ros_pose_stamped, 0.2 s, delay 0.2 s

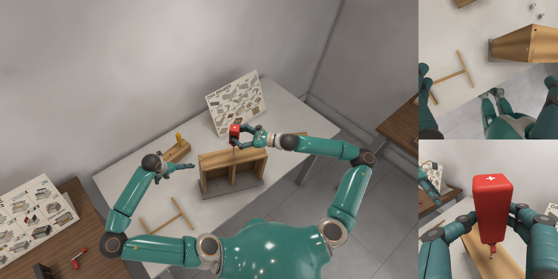R 505 47 456, 47 84 -27, 88 -47 6, 34, tips 0 -22 142, 12 30 148, -12 30 148. L 419 336 337, 29 -28 -92, 10 -94 32, 126, tips 0 92 134, 12 -90 136, -12 -90 136. Base. Camera -203 241 1403, 60 -6 -80, -13 -99 -2
right_pose: {position: {x: 0.5049, y: 0.0467, z: 0.4560}, orientation: {x: -0.674, y: -0.425, z: -0.531, w: 0.290}}
right_gripper: {position: 0.0345}
right_thumb: {thumb_x: 0.0000, thumb_y: -0.0216, thumb_z: 0.1421}
right_index: {index_x: 0.0115, index_y: 0.0298, index_z: 0.1477}
right_middle: {middle_x: -0.0115, middle_y: 0.0300, middle_z: 0.1475}
left_pose: {position: {x: 0.4189, y: 0.3358, z: 0.3366}, orientation: {x: 0.976, y: 0.072, z: 0.137, w: 0.154}}
left_gripper: {position: 0.1261}
left_thumb: {thumb_x: 0.0000, thumb_y: 0.0916, thumb_z: 0.1343}
left_index: {index_x: 0.0115, index_y: -0.0904, index_z: 0.1359}
left_middle: {middle_x: -0.0115, middle_y: -0.0905, middle_z: 0.1359}
base: {forward: 0.0000, left: 0.0000, turn_left: 0.000}

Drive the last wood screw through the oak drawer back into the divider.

right_pose: {position: {x: 0.5085, y: 0.0461, z: 0.4369}, orientation: {x: -0.687, y: -0.421, z: -0.518, w: 0.289}}
right_gripper: {position: 0.0197}
right_thumb: {thumb_x: 0.0000, thumb_y: 0.0158, thumb_z: 0.1217}
right_index: {index_x: 0.0115, index_y: -0.0108, index_z: 0.1297}
right_middle: {middle_x: -0.0115, middle_y: -0.0106, middle_z: 0.1296}
left_pose: {position: {x: 0.4202, y: 0.3360, z: 0.3374}, orientation: {x: 0.976, y: 0.072, z: 0.138, w: 0.154}}
left_thumb: {thumb_x: 0.0000, thumb_y: 0.0913, thumb_z: 0.1346}
left_index: {index_x: 0.0115, index_y: -0.0900, index_z: 0.1359}
left_middle: {middle_x: -0.0115, middle_y: -0.0899, middle_z: 0.1359}
base: {forward: 0.0003, left: -0.0001, turn_left: 0.000}
